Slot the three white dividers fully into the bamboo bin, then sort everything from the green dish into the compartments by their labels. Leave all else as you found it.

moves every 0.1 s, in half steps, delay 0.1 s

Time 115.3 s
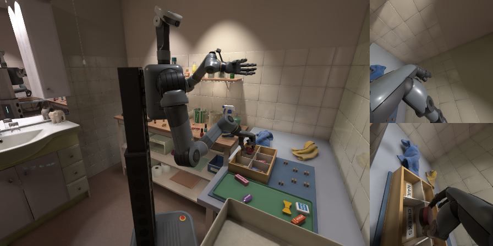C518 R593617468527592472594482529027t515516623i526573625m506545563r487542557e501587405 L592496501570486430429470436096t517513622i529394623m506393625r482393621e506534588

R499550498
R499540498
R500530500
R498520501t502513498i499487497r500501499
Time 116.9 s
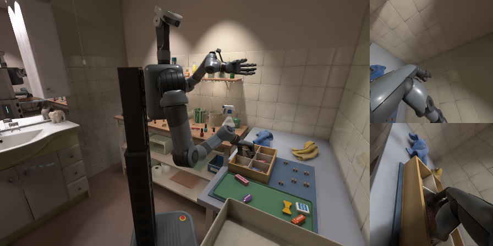C518 R593629468527592472594482529034t516512623i527581625m506543573r487540565e500587405 L592496501570486430429470436096t517513622i529394623m506393625r482393621e506534588

hold
R498472501
R499444498501500502500
R499422496506498505500e507498492
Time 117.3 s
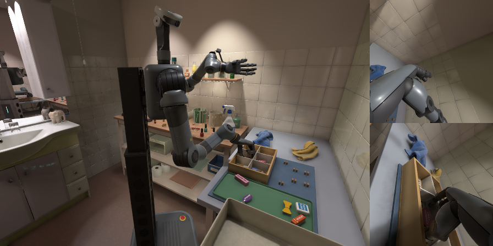C518 R593623468527592472594482529034t517512623i527581625m506544574r487540566e500587405 L592496501570486430429470436096t517513622i529394623m506393625r482393621e506534588

R495416486514496509500t500503500i500497500e501498484
R478438457521494512500t500505500i499495500e472498459
R460470423525494514500i499495500e440494430
R450494403526494515500t500504500i499495500
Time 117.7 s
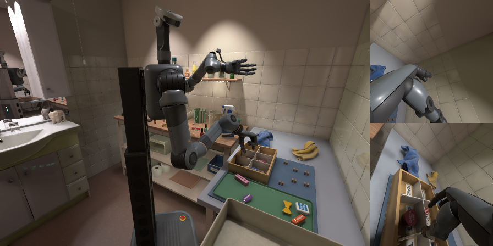C518 R588610459520597487594485531028t517516623i526576625m506544574r487540566e494586396 L592496501570486430429470436096t517513622i529394623m506393625r482393621e506534588

R447504399525492514500t500499500i500498499
R447510399525492514500t500504500i499494499
R449514401525494514500t500501500i500499500
R450516403525494514500t501503500i500497500
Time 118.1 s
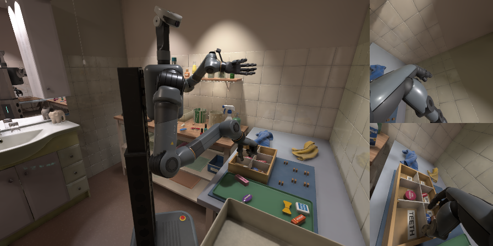C518 R578612441511599504594488533023t517518624i526572625m506544574r487540566e480581382 L592496501570486429429470436096t517513622i529394623m506393625r482393621e506534588

R449520405525492514500t500501500i500502500
R460532423522492513500
R473542443522494513500
R486542468518496511500
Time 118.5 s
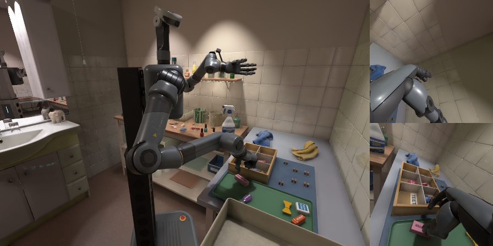C518 R568619422500597524593491536023t517519624i526573625m506544574r487540566e466564363 L592496501570486430429470436096t517513622i529394623m506393625r482393621e506534588

R496534488512498506500
R500520497
R500506500501500502500
hold
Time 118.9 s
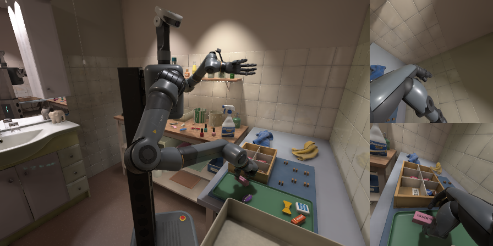C518 R568623420497596529593492537023t517519624i526573625m506544574r487540566e467563361 L592496501570486430429470436096t517513622i529394623m506393625r482393621e506534588

hold
hold
hold
R498516501
R497532502
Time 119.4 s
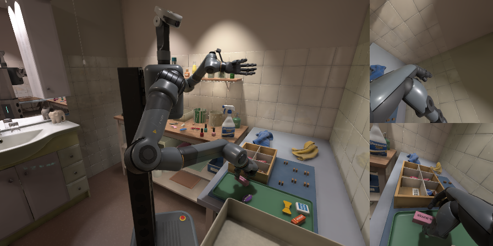C518 R568623420496596529593492537023t517519624i526573625m506544574r487540566e467563361 L592496501570486430429470436096t517513622i529394623m506393625r482393621e506534588

R497534502
R500528500
R500516500
R498506501
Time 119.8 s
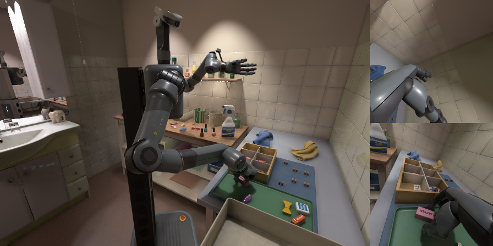C518 R567630421496596529593492537023t517519624i526573625m506544574r487540566e467565362 L592496501570486430429470436096t517513622i529394623m506393625r482393621e506534588

hold
Rt500503500i500498500
Rt500505500i500496500
hold
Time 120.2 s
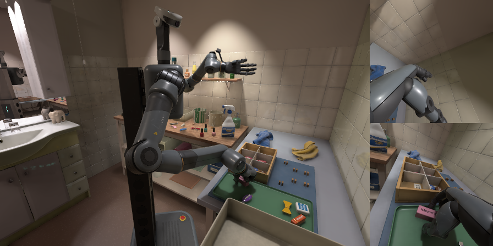C518 R567630421497596529593492537020t517522624i526572625m506544574r487540566e467565363 L592496501570486430429470436096t517513622i529394623m506393625r482393621e506534588

Rt500504500i500496500
Rt500504500i500496500
Rt500504500i500496500
Rt500504500i500496500
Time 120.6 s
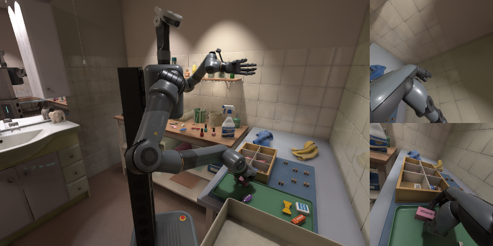C518 R567630421496596529593492537013t517526624i525567625m506544574r487540566e467565363 L592496501570486430429470436096t517513622i529394623m506393625r482393621e506534588

Rt500504500i500496500
Rt500499500i500501500
Rt501505499i500495499
Rt501511497i499489497m500500497r500500497
Rt502515495i499485495
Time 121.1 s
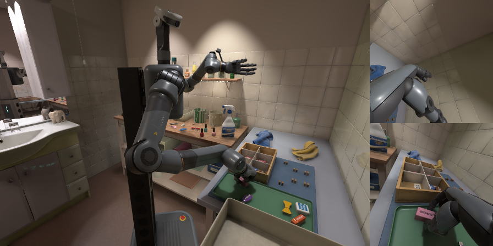C518 R567630421496596529593492537010t517528624i525565625m506544574r487540566e467565363 L592496501570486430429470436096t517513622i529394623m506393625r482393621e506534588

R500496500m500500497r500500497
R500476500t503515496i499485495m500500497r500500497
R500452500t503515496m500500497r500500497
R500430500500498500500m500500497r500500497
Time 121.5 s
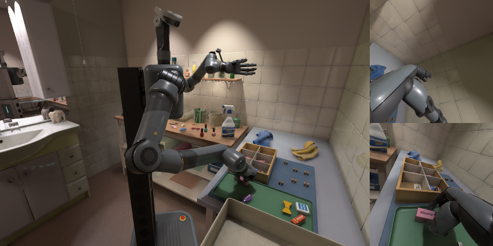C518 R567628421496596529593492537008t516529623i525563624m506544571r487540562e467564362 L592496501570486430429470436096t517513622i529394623m506393625r482393621e506534588

R502416503499494498500m500500497r500500497
R512420523496486495500
R525434546494478492500m500500497r500501498
R536460568494478492500
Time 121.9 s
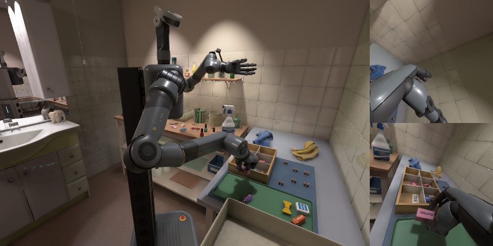C518 R568612422497596528591491541008t515529623i525563624m506544567r487540559e469559357 L592496501570486430429470436096t517513622i529394623m506393625r482393621e506534588

R545484584495482494500
R550496590496482495500t504515496m500501498r500501499
R550500590495482494500
R547500590495482494500
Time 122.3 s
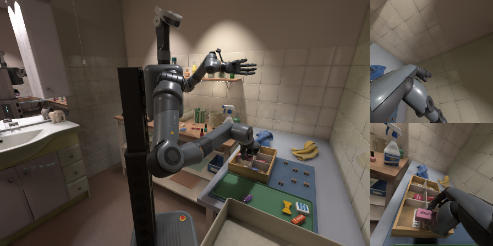C518 R578607441498597523582489557008t516529623i525563624m506544564r487542557e491568363 L592496501570486430429470436096t517513622i529394623m506393625r482393621e506534588

R547502590495482494500
R547500590495482494500
R547502590497484492500
R550502590497484492500
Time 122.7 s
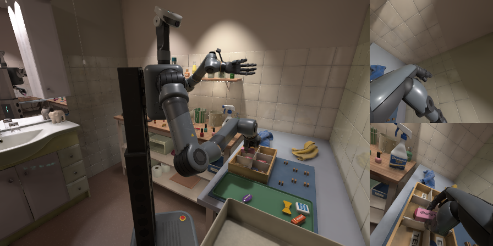C518 R587607459499598519574488566008t516529623i525563624m506545563r487542557e506572371 L592496501570486430429470436096t517513622i529394623m506393625r482393621e506534588

R549500589495482494500
R547500590495482494500
R547502587497484492500
R542508576498486494500
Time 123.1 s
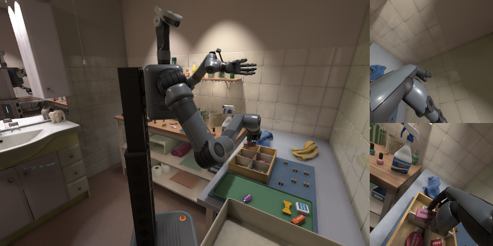C518 R599608481502599515562487577008t516529623i525563624m506545563r487542557e526573389 L592496501570486430429470436096t517513622i529394623m506393625r482393621e506534588

R534512562498488494500
R520516540499490496500
R509516518498492497500
R504512505499494498500
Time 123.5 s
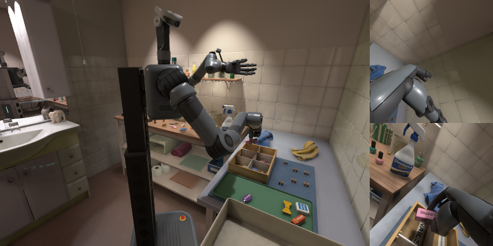C518 R605611492503599513555487583008t516529623i525563624m506545563r487542557e533571397 L592496501570486430429470436096t517513622i529394623m506393625r482393621e506534588

hold
hold
hold
R501520502
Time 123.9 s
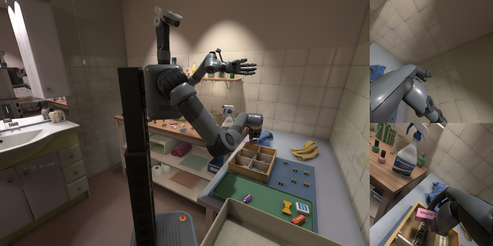C518 R605612493504599513553487584008t516529623i525563624m506545563r487542557e533571397 L592496501570486430429470436096t517513622i529394623m506393625r482393621e506534588

R504542502500498497500
R501556502
R500558500500500500500
R500550500t505515496r500501499
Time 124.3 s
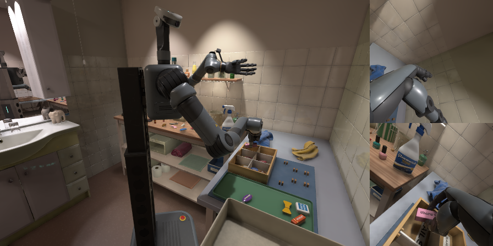C518 R605621493504599513552486584008t516529623i525563624m506545563r487542557e532572400 L592496501570486430429470436096t517513622i529394623m506393625r482393621e506534588

R500540500
R500528500
R499520498t503512497i499489496
R499510498t501504499i500496499
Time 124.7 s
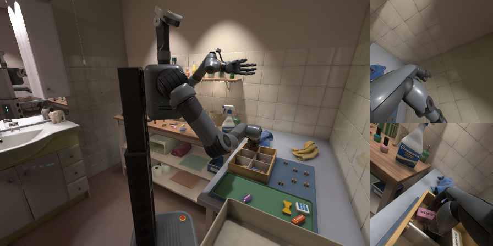C518 R606628493504599513553486584008t517529623i525563624m506545563r486543556e531573401 L592496501570486430429470436096t517513622i529394623m506393625r482393621e506534588

R499506498t500499500i500501500
Rt500498500i500501500
Rt500498500i500501500
Rt500498500i500502500
Rt500498500
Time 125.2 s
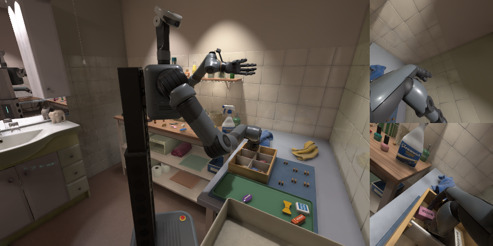C518 R605630493504599513553487584012t517527623i525567625m506545563r486543556e531573401 L592496501570486430429470436096t517513622i529394623m506393625r482393621e506534588

hold
Rt500498500
Rt500498500
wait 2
R500472500
R500444500500502500500
R500426500497510500500m500499504r500498504
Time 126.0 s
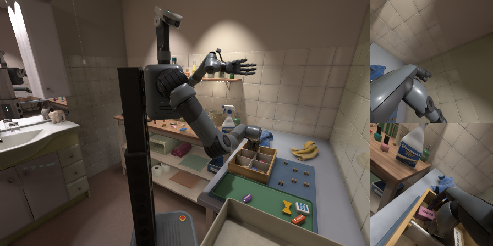C518 R605628493504599513553487584015t517525623i525567625m506545563r486543556e531573401 L592496501570486430429470436096t517513622i529394623m506393625r482393621e506534588

R499426498493520500500i500501500m500500506r500499505
R496440485492528499500m500501507r500499505
R495460466489534498500m500500506r500499506
R495482439487536500500t500499501m500499505r500499505
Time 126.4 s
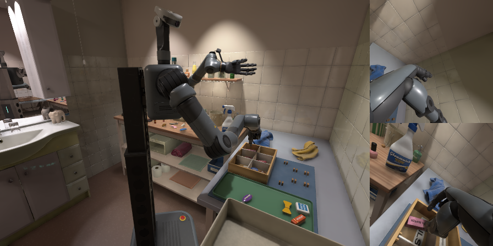C518 R605612490507600507566490575015t517525623i525568625m506545570r487541561e529574399 L592496501570486430429470436096t517513622i529394623m506393625r482393621e506534588

R492494419486536498500m500499504r500499504
R491504412486536498500r500500502
R493506413487538500500
R492506416487538500500r500500501
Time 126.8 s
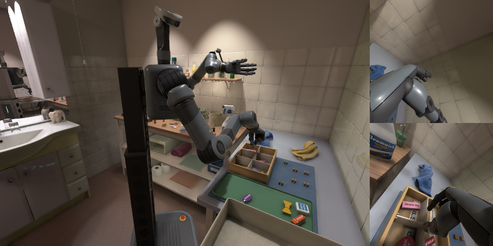C518 R604611473508600496583495555016t516524624i525568625m506544575r487540566e521577393 L592496501570486430429470436096t517513622i529394623m506393625r482393621e506534588

R492508416486536498500
R492508416486536498500
R492508416487536500500
R494508415487536500500
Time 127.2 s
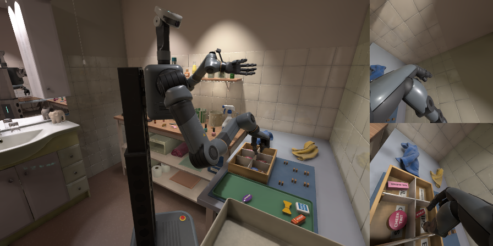C518 R603612457507599486594498533016t516524624i525568625m506544575r487540567e516579390 L592496501570486430429470436096t517513622i529394623m506393625r482393621e506534588

R495506416487536500500
R493506418487536500500
R493506418486536498500
R495506416486536498500e488498487
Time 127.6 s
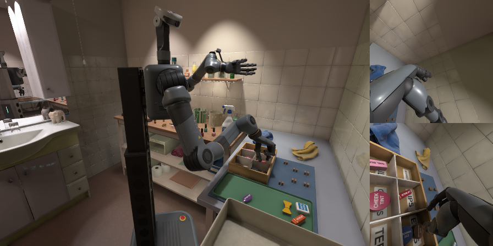C518 R601613438502597477600500507016t516524624i525568625m506544575r487540567e510580387 L592496501570486430429470436096t517513622i529394623m506393625r482393621e506534588

R495506416487536500500e490496487
R494508415487538500500e491498492
R494508415487538500500e492500493
R495506416486536498500e495498494
